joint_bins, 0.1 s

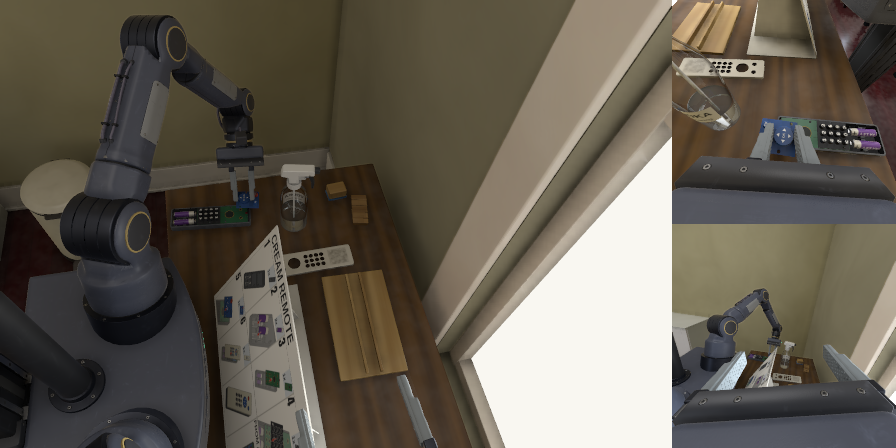R joints 61 14 44 99 50 96 53, 378 -191 486, -5 99 -10, 97 7 22, 110. L joints 63 48 6 84 6 71 25, 294 444 64, -6 -70 -71, -100 8 0, 29. Torso joints 575. Base. Camera 284 -318 1069, 18 53 -83, 97 -22 7

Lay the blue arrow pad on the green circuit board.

128 128 128 128 128 128 128 255 132 126 127 135 129 124 125 65 128 128 128 128
